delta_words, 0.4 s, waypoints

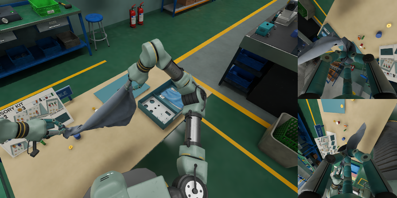R -66 527 512, -42 90 11, 29 25 -92, 0, tips 0 -5 148, 9 4 149, -5 4 149. L -372 654 343, 45 77 45, -63 63 -46, 2, tips 0 8 146, 8 -6 146, -7 -4 146. Base. Camera 1062, 4 77 64, 100 -5 0

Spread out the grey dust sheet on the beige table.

R left 4 up 35 tipnear 4 cw 11 tipright 2 open 9t500516491i481490487m518488487 L right 24 down 37 away 15 tipaway 5 cw 8 tipright 3 open 34t500472480i468520471m533519468
